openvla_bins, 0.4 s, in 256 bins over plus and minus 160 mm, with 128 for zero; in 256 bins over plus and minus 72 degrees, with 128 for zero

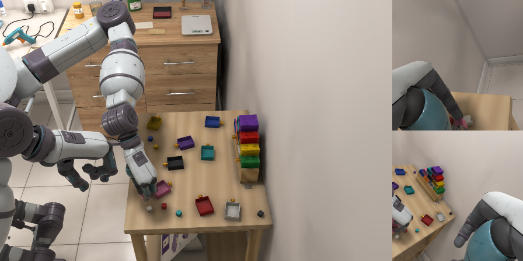R -218 105 799, 1 72 69, 89 -32 33, 11, tips 21 35 153, 23 80 154, 9 54 92. L -165 200 1193, 0 73 69, -66 -51 54, 3, tips 21 -41 153, 24 -73 155, 9 -55 82. Base. Camera 1834, -1 -72 -69

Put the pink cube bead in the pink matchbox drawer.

128 128 128 128 128 128 25 128 128 128 128 128 128 128 128 128 148 112 150 128 88 89 0 128 128 128 128 128 128 128 128 128 128 128 128
